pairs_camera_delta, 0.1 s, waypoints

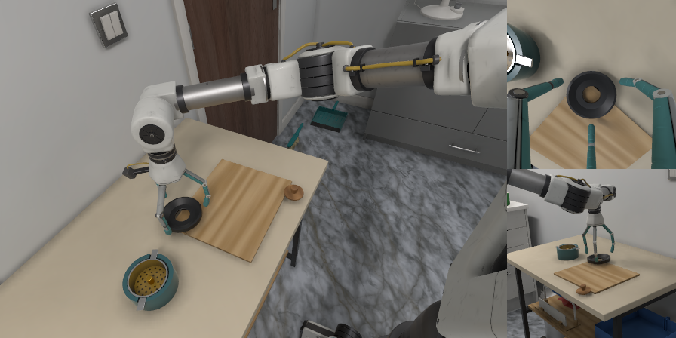R -200 109 789, -1 69 73, 23 -71 67, 127, tips 0 -70 200, 61 35 199, -60 35 200. Camera 680, -5 -69 -72

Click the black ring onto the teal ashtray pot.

position x=+0 y=+13 z=+14 rotation rx=-0.8 ry=+2.0 rz=-1.9 grip=-25 thumb thumb_x=+0 thumb_y=+13 thumb_z=+0 index index_x=-12 index_y=-7 index_z=+0 middle middle_x=+11 middle_y=-7 middle_z=+0
